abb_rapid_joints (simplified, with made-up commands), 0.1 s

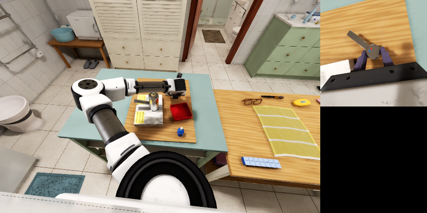R joints -51 94 105 117 -52 -66 98, 791 -32 46, 56 4 -83, 8 -100 0, 39. Torso joints 634. Camera 245 7 618, 61 6 -79, 9 -100 0
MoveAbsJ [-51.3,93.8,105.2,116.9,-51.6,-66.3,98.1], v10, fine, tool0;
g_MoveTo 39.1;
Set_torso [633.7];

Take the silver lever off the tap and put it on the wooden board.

MoveAbsJ [-51.1,92.4,106.6,116.4,-49.5,-65.7,97.5], v100, fine, tool0;
g_MoveTo 0.5;
